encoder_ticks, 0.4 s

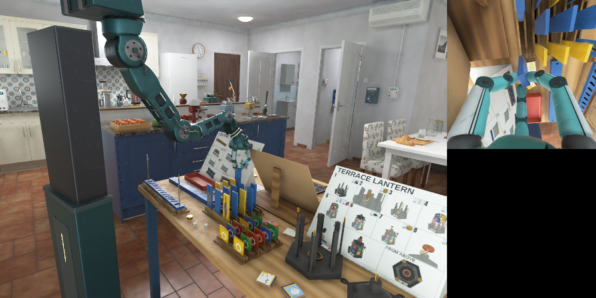R joints 5 29 74 -29 -74 -134, 580 -96 181, -1 -1 -100, -64 77 -1, 15, tips 0 -15 151, 16 9 153, -13 8 152. Torso joints 837. Base. Camera -419 -825 589, 75 62 -25, 64 -77 2
2103,2377,2886,1716,1202,523,15,0,-15,151,16,9,153,-13,8,152,837,0,0,2048

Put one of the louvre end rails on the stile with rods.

2043,2331,2964,1778,1223,400,1,1,-12,150,2,2,145,-2,7,147,837,0,0,2048
